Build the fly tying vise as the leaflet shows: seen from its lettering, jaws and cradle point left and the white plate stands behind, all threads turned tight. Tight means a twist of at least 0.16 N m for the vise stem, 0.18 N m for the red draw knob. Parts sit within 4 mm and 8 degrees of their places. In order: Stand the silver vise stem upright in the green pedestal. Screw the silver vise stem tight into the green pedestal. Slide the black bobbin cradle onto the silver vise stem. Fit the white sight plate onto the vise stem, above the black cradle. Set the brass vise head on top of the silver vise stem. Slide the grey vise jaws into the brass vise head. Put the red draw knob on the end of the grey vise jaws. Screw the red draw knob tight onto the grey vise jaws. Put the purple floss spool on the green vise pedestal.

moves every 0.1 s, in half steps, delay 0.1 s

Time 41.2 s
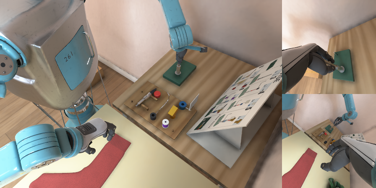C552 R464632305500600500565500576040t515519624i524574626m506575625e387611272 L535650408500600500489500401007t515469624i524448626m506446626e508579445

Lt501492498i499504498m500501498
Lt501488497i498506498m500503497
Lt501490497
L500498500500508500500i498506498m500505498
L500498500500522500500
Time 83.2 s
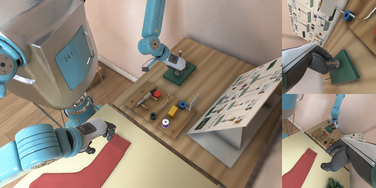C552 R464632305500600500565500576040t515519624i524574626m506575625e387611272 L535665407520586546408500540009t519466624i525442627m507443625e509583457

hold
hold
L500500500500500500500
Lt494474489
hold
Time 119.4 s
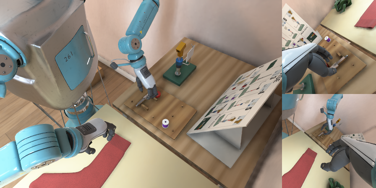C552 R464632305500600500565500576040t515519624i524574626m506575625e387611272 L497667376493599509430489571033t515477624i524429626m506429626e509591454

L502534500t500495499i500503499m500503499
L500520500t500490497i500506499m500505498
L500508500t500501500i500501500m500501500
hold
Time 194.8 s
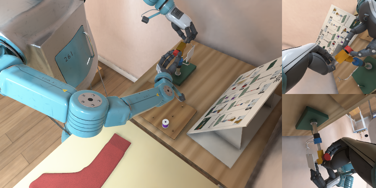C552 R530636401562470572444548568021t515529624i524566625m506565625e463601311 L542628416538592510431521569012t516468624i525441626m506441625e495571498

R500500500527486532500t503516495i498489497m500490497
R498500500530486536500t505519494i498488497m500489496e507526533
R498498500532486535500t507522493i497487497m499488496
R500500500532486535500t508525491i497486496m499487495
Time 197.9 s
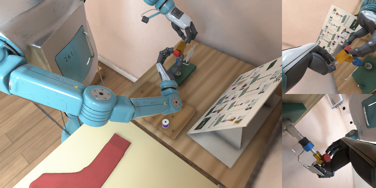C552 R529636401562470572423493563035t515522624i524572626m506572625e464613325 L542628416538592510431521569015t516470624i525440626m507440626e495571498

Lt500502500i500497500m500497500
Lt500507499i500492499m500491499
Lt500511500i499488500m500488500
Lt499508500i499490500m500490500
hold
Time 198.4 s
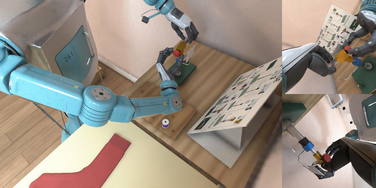C552 R529636401562470572423493563035t515522624i524572626m506572625e464613325 L542628416538592510431521569028t516476624i525432625m507432625e495571498

hold
hold
R495502493
R482508479
R471508460
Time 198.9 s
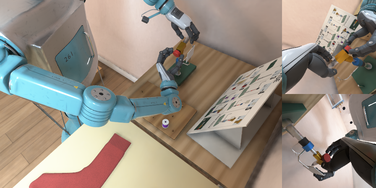C552 R529637400562470572423493563035t515522624i524572626m506572625e464613324 L542628416538592510431521569039t515480624i524427626m507427626e495571498

R464498439
R463484423
R466470414e471462418
R470460412e470456424 L500490500
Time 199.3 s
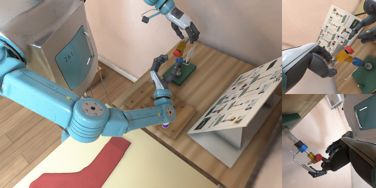C552 R522636389562470572423493563035t515522624i524572626m506572625e459610310 L542628416538592510431521569039t515480624i524427626m507427626e495571499

R469458410e464458429 L500464500
R469458410e459460434 L496448488496496503500
R469458410e458462440 L488452461487486506500
R472460411e457464446 L480478436479476509500
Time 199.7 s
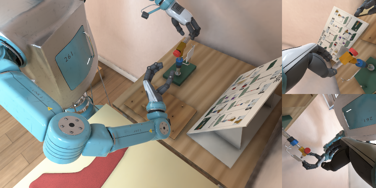C552 R516628370562470572423493563035t515522624i524572626m506572625e452601294 L542622415537592509430521568039t515480624i524427626m507427626e494568498

R472460411e454466451 L475516419476468512500
R472458411e452468455 L472544415472466515500
R469458410e453470461 L470556414470466513500
R470458412e454472465 L468558414470466513500
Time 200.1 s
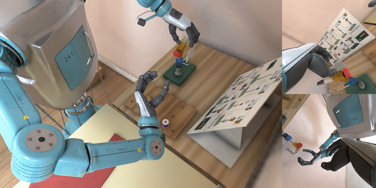C552 R510620353562470572423493563035t515522624i524572626m506572625e442594283 L537622401530596502418525552039t515480624i524426626m507427626e502567484

R472458411e454476469 L468556414472466513500
R472460413e455480473 L470556414472468515500
R473462417e460482478 L470556414470468513500
R474466427e463494482 L468558414470466513500
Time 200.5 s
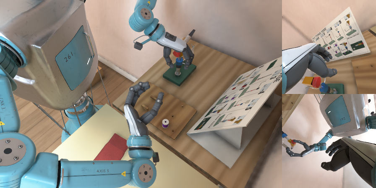C552 R503610332562470572423493563035t515522624i524572626m506572625e432588276 L530635380520597486405523521039t515480624i524426626m507427626e508577463

R481474442e471502486 L468558414470466513500
R487482459 L468558414470466515500
R495490481 L468558416472468515500
L471556418472468513500e473564417
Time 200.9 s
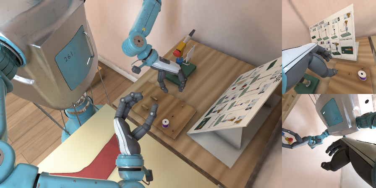C552 R499605320562470573423493563035t515522624i524572626m506572625e425587273 L524646364517594471401516496039t515480624i524426626m507427626e508590444

L471556422473470510500e465558423
L475556435477474510500e464554437
L483552458485484506500e472548462
L491542481492492503500e481540485
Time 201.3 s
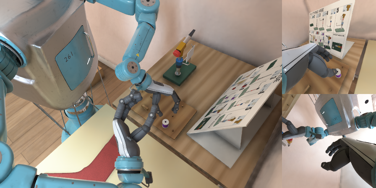C552 R499604318562470572423493563035t515522624i524572626m506572625e425587273 L517659345516588456405502470039t515480624i524426626m507427626e501603428

L497522494e491524497
hold
hold
hold
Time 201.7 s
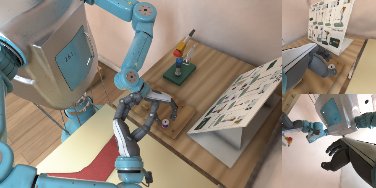C552 R499604319562470572423493563035t515522624i524572626m506572625e425587273 L516664342516587454406500466039t515480624i524426626m507427626e498609425

hold
L500520502e495520507
L501538504498502498500e490540512
L501542504
L500534502
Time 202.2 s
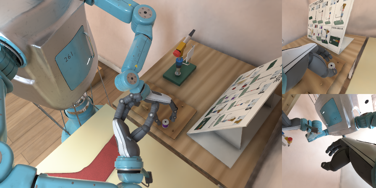C552 R499604318562470572423493563035t515522624i524572626m506572625e425587273 L516668342517587453406500467039t515480624i524426626m507427626e497613426

L500520500
hold
hold
hold
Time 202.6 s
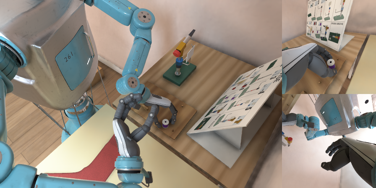C552 R499604319562470572423493563035t515522624i524572626m506572625e425587273 L516673343517586452406500467039t515480624i524426626m507427626e496616427

Lt500495500i500507500m500506500
hold
Lt500495500i500507500m500506500
Lt500496500i500507500m500506500
Lt500496500i500507500m500506500
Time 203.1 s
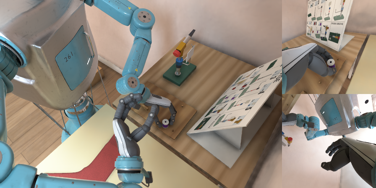C552 R499604319562470572423493563035t515522624i524572626m506572625e425587273 L516673343517586453406500467027t515475624i524434626m507433626e496616427

Lt500496500i500507500m500506500
Lt500496500i500507499m500506499
Lt500498500i500507499m500506499
Lt500497499i499503499m500502499
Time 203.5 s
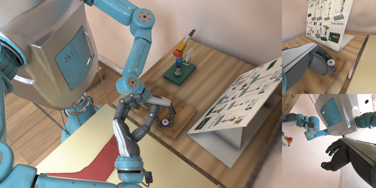C552 R499604319562470572423493563035t515522624i524572626m506572625e425587273 L516673343517586453406500467018t515473625i524440626m507438626e496616427

Lt500491498i499503499m499503499
Lt501486496i498504498m499504498
Lt501485496i499506498m499505498
L500490500t501485496i499507497m500507497
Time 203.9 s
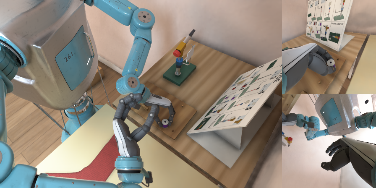C552 R499604319562470572423493563035t515522624i524572626m506572625e425587273 L516673343517586453406500467016t515471624i524442626m506440625e496616427

L498470502
L498450514
L494438535i498507498
L488446563e531472552
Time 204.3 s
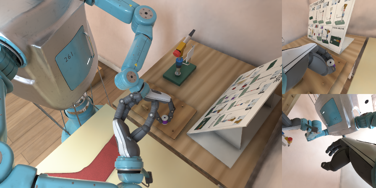C552 R499604318562470572423493563035t515522624i524572626m506572625e425587273 L515666345517586453406500467015t515471624i524442625m507440625e498614428

L484470590502500502500e530480572
L481490606e524492585
L479498611e517500591
L477500611502500500500e513498593
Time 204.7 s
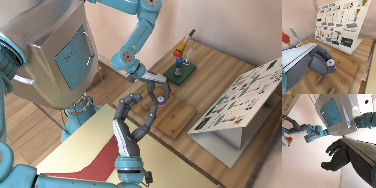C552 R499604319562470572423493563035t515522624i524572626m506572625e425587273 L512660361516587453406500467015t515471624i524442625m507440625e504610443

L477502611e507496594
L483500612502500502500e500492599
L492500613e491488607
L506500611502498502500e484480614
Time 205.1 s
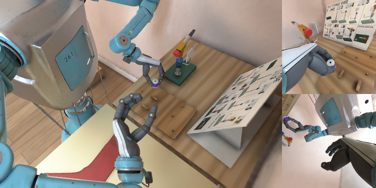C552 R499604318562470572423493563035t515522624i524572626m506572625e425588273 L508659384516587454405500467015t515471624i524442625m507440625e505609463

L519500608504498501500e476472617
L539500603504500501500e464464619
L556500596e456460614
L570498586502500502500e451460601
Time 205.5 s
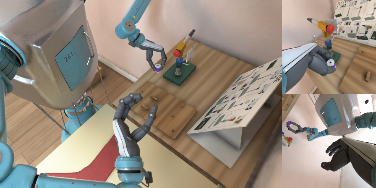C552 R499604319562470572423493563035t515522624i524572626m506572625e425587273 L513659409516588456406500467015t515471624i524442625m507440625e500603488

L583496574e455464576
L589496563502500500500
L590498555504500499500
L580498544
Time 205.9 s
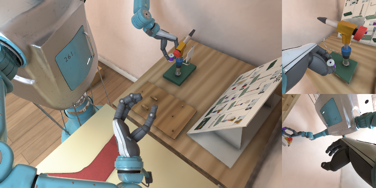C552 R499604319562470572423493563035t515522624i524572626m506572625e425588273 L531659425515589457406500467015t515471624i524442625m507440625e491596505

L564498534
L540498522
L518498509
hold
